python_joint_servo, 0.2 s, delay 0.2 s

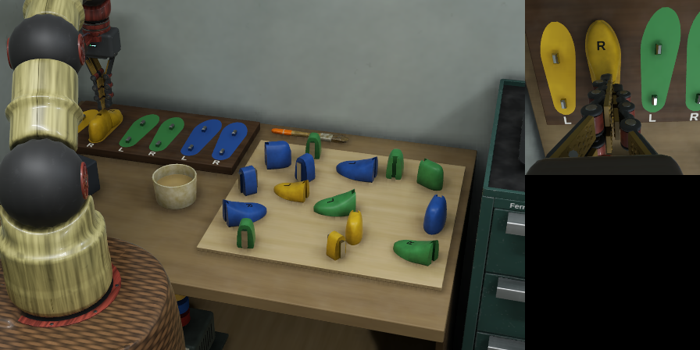R joints -20 57 14 46 0 63 21, 788 283 881, 0 0 -100, 0 -100 0, 0. Torso joints 225. Base. Camera -886 -600 1822, 81 24 -53, 27 -96 -2
arm.servo_j([-0.355, 0.989, 0.242, 0.805, 0.002, 1.095, 0.358])
arm.gripper.move(0.000)
torso.move(0.225)
base.move(0.000, 0.000, 0.000)

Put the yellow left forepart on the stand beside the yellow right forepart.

arm.servo_j([-0.243, 0.754, 0.352, 1.040, 0.010, 0.982, 0.014])
arm.gripper.move(0.045)
